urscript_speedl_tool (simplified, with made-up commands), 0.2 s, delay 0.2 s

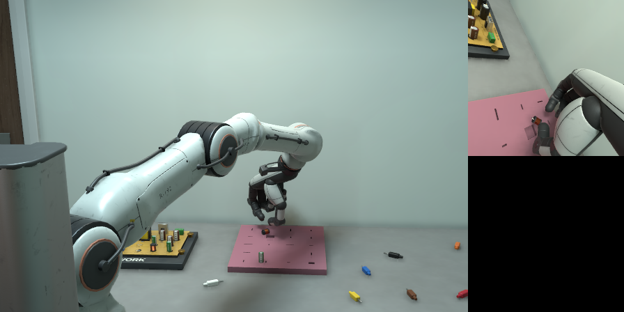R 81 545 1500, 3 100 4, -55 -2 84, 13, tips 25 42 155, 25 91 156, 9 62 105, -14 57 94, -30 56 85. Base. Camera 593, -1 23 97, 100 3 0

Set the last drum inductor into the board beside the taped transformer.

speedl(in_tool([0.000, -0.002, 0.048, 0.00, 0.00, 0.00]), a=5)
rq_move(231)
set_thumb([0.000, 0.000, 0.000])
set_index([0.000, 0.000, 0.000])
set_middle([0.000, 0.000, 0.000])
set_ring([0.000, 0.000, 0.000])
set_little([0.000, 0.000, 0.000])
set_base([0.000, 0.000, 0.00])
